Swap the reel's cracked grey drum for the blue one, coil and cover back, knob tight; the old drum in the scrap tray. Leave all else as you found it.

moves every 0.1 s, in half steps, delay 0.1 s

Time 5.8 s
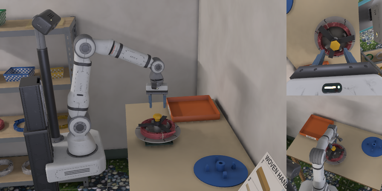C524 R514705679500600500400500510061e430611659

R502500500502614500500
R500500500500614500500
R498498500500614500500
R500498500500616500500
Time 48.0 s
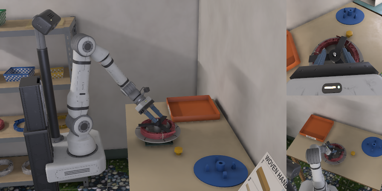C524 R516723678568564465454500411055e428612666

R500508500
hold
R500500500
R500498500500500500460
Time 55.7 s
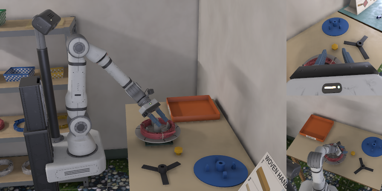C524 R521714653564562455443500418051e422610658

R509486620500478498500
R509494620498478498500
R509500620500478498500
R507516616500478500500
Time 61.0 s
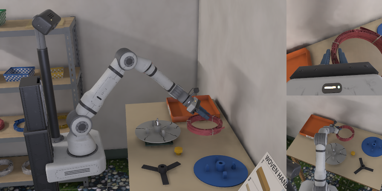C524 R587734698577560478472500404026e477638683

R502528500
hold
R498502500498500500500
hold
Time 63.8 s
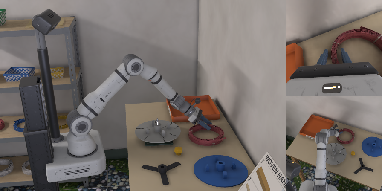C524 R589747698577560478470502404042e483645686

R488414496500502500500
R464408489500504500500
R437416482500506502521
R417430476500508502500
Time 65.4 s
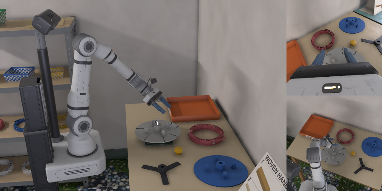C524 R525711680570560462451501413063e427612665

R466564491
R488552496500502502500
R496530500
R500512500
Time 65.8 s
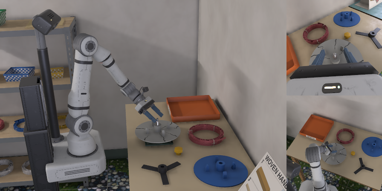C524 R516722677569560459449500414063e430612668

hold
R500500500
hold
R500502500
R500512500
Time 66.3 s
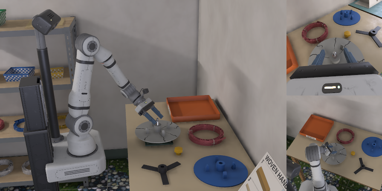C524 R516724677568560459448500414063e431613669

R502526498500500500491
R502542498
R500548498
R500538500
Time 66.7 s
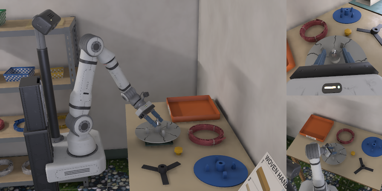C524 R516730677568560459448500414054e436614672

R500522502
hold
R500502500
hold
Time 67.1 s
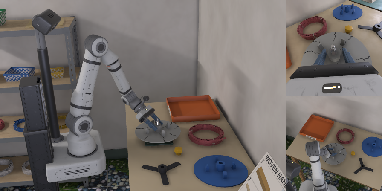C524 R516734677568560459448500414054e441616676

R500500500500500500460
R500500500500500500460
R500500500500500500460
R500500500500500500460
R500500500500500500460
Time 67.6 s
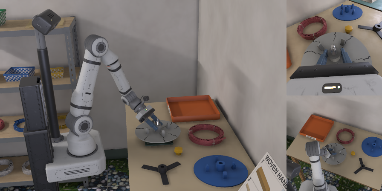C524 R516734677568560459448500414039e441616676

R500498500500500500490
R500498500500500500490
R500498500500500500490
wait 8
R498482500
R498464500
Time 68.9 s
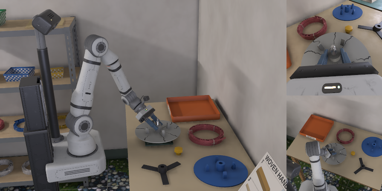C524 R516734677568561459448500414039e441616676

R498440500
R500424500
R500414500
R500414500
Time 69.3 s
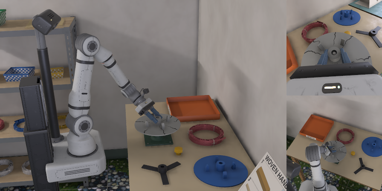C524 R516721677568561459448500414039e431613669

R500420500
R502428504
R515446522500498498500
R533466547500496498500
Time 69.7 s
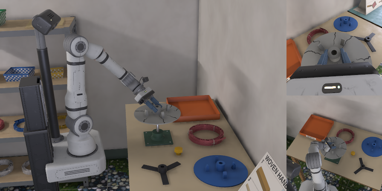C524 R516706678568561459448500414039e419610660

R552484573500490500500
R562494588500484500500
R565500594500480498500
R565506596500480498500
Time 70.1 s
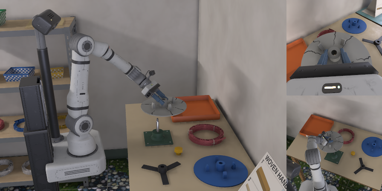C524 R527703693571561464455500410039e425611665

R565510596500480500500
R565512596500480500500
R565514596500480500500
R565516596500480498500
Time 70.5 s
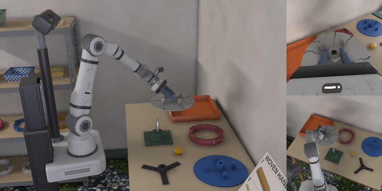C524 R540705712575561474468499405039e437615676

R565518596500480498500
R563520596502478500500
R563522594502478500500
R563526594500480498500
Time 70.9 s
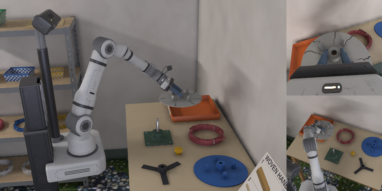C524 R554710732578561485482500402039e448622687

R563532594500480498500
R561536592500480500500
R558544586502480500500
R552552581502482498500
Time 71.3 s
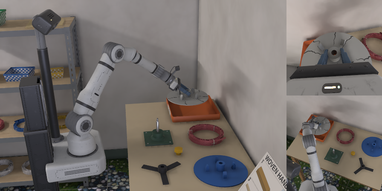C524 R566717751579561496495499400039e459632698

R540562559500486498500
R523564537
R510548516
R502528504
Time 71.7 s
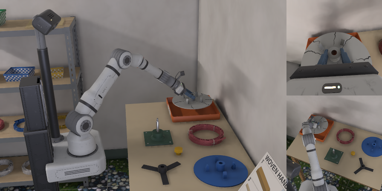C524 R574729762580560502503500400039e468643706

hold
R498502498
hold
hold
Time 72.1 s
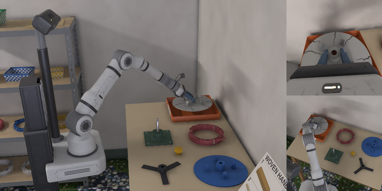C524 R574732762580560502503500400039e469646708

R498508498
R498522498
R500538498
R500546498
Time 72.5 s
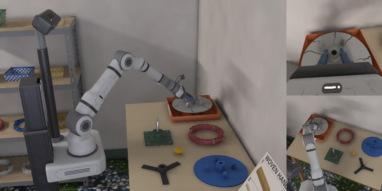C524 R574735762580560502503500400039e470647708

R498542498
R498534500
R498520500
R500514500
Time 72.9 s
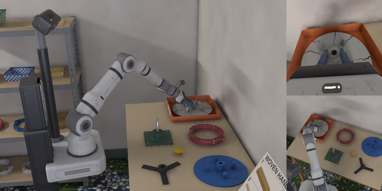C524 R574743762580560502503500400039e472651710

hold
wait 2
R498500500
R498504500
R498508500
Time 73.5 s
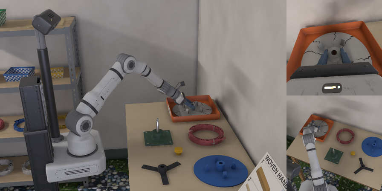C524 R574745762580560502503500400039e473652711

R500498500
hold
hold
hold
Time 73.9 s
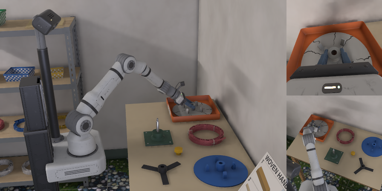C524 R574745762580560502503500400039e473652711

hold
hold
R498500498500500502516
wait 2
R500500500
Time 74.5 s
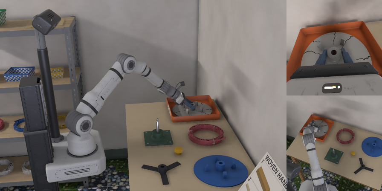C524 R574745762580561502503500400052e473652711

hold
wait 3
R500482500
R500462500
R500436500
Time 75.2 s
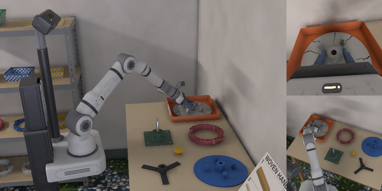C524 R574744762579561502503500400055e472651710

R500424496
R501430478
R503450452500502500509
R508470420500508500500
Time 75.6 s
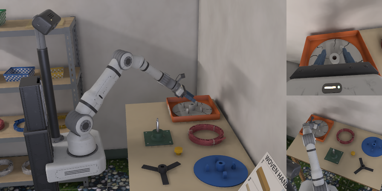C524 R574730760579561502503500400055e469644706

R509478398500514500500
R511484384500520500500
R511486382500522500500
R511490382500522500500
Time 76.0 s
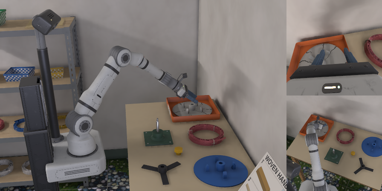C524 R575725741579561496494500400064e467637697

R511494382500522500500
R511496380498522500500
R511496382498524500500
R509496380500524500500
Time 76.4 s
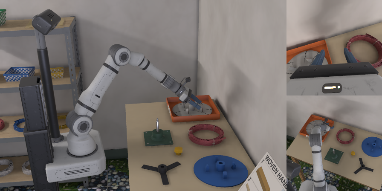C524 R578724716578561484479500402064e467633688

R509498382500522500500
R509498380500522500500
R509500382500524500500
R509500382498524500500
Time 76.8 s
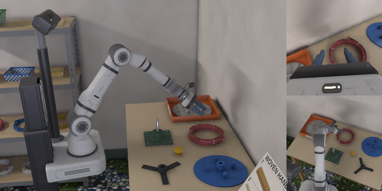C524 R580723692574561472464500407064e468630680

R509500382498522500500
R509502382500522500500
R509502382500522500500
R509504382500522500500
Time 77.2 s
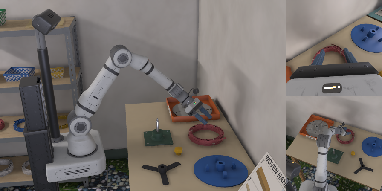C524 R581723667569561460449500414064e471630672

R507504382500522500500
R507504382500522500500
R509504382498522500500
R509506382498524500500
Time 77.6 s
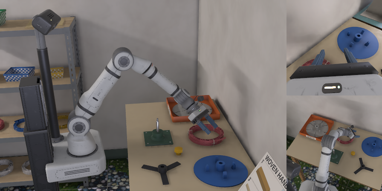C524 R583724643562561450437500423064e474631663

R507508382500524500500
R507510384500522500500
R507510384500520498500
R507516388498518500500
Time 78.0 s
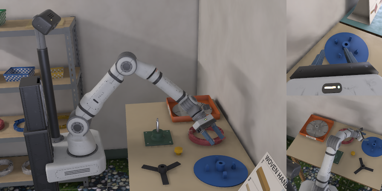C524 R585726619552561441425500434064e479635655

R507520396498514500500
R506528426
R503532460
R500528486500500500500
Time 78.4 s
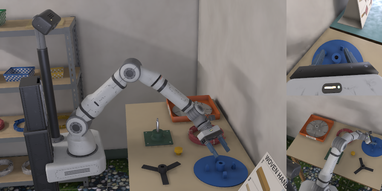C524 R586730598546561435419500441064e484640646

R500522496
R500510500
hold
hold
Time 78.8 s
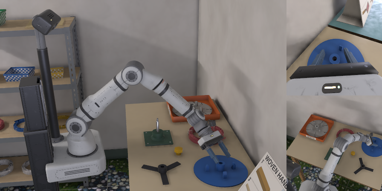C524 R586735596546561435419499441064e486642645

hold
R498512504
R496526508500500500491
R496542510
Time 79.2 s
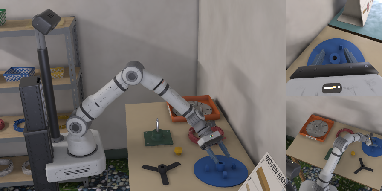C524 R586736597546561435419500441064e486642645

R496550506
R498540502
R500522500
R500506500
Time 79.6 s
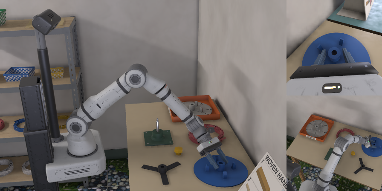C524 R585745598546561435419499441055e490646645

hold
hold
R500498500500500500460
R500498500500500500460
R500500500500500500460
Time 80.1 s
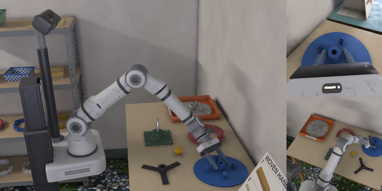C524 R585745598546561435419499441053e490647645

R500500500500500500460
R500500500500500500462
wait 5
R500502500
hold
hold
R498484500
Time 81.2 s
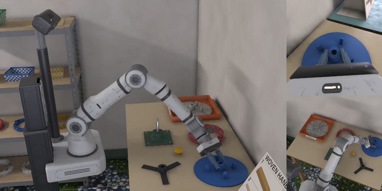C524 R585745598546560435419499441038e490647645

R496464504
R485432518500498498500
R469414537500494498500
R451412553500490500500
